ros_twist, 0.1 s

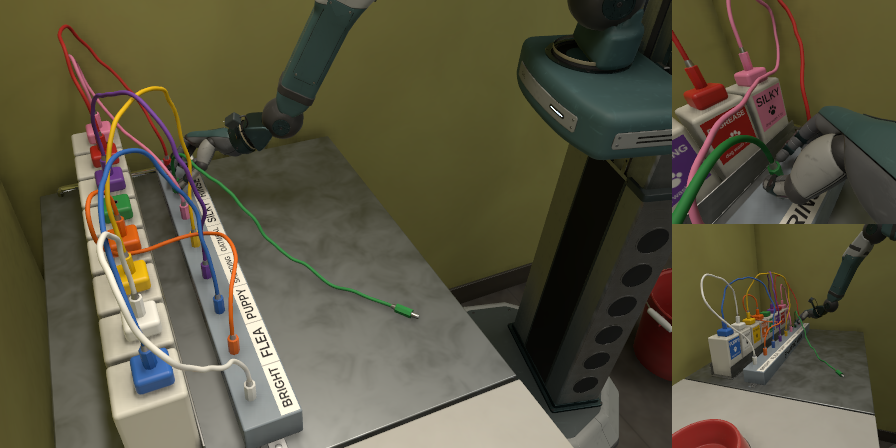R 779 -89 80, 66 44 -61, 55 -83 0, 11, tips 15 28 124, 15 65 126, 7 43 72. Base. Camera 636 862 726, -13 -76 -64, -99 16 1

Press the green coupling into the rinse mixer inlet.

twist: {linear: {x: 0.006, y: 0.006, z: 0.063}, angular: {x: 0.27, y: -0.44, z: -0.14}}
gripper: {position: 0.011}
thumb: {thumb_x: 0.000, thumb_y: 0.000, thumb_z: 0.000}
index: {index_x: 0.000, index_y: 0.000, index_z: 0.000}
middle: {middle_x: -0.010, middle_y: -0.001, middle_z: 0.017}
cmd_vel: {linear: {x: 0.000, y: 0.000}, angular: {z: 0.00}}
